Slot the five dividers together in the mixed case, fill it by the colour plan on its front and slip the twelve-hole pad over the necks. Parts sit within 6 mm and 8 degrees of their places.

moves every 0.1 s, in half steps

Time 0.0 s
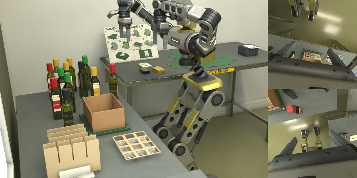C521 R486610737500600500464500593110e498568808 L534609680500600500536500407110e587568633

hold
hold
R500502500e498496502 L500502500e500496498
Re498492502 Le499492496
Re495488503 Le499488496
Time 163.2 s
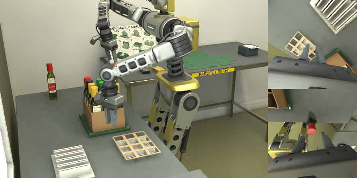C521 R469635708517598512443500582056e460557770 L475659556500600500424500565022e542577553

hold
R500510498
R500522498500498500500
R498538500
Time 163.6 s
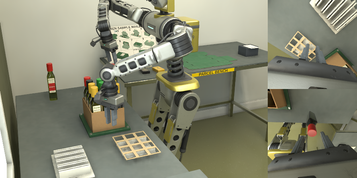C521 R469638708517598512442500581056e459559769 L475659556500600500424500565022e542577553

R498548500
R500542500e487532494
R500528500e491530503
R500514500
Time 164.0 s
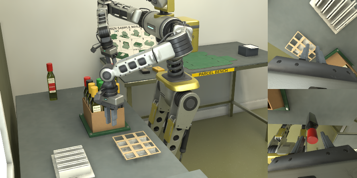C521 R469646708517598512442500581056e456564768 L475659556500600500424500565022e542577553

hold
hold
R500500500
R500500500500500500460
R500500500500500500460
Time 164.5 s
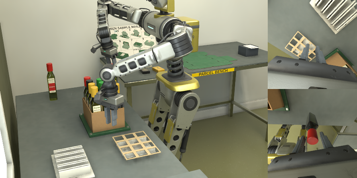C521 R469646707517598512442500581035e456565768 L475659556500600500424500565022e542577553

R500500500500500500465
hold
R500498500
R500488500
R498476498
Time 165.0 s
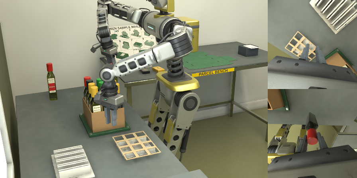C521 R469645708517598512442500581033e456565768 L475659556500600500424500565022e542577553

R496458489500492502500
R489440480500484500500
R481428463500478500500
R476424446500474500500
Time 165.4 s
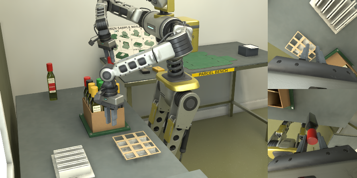C521 R466632702516598514432500573033e456559765 L475658556500600500424500565022e542577553

R475422438500474502500
R475424434500478502500e493456440
R476426432498484502500e495460437
R476430428498490500500e496468435
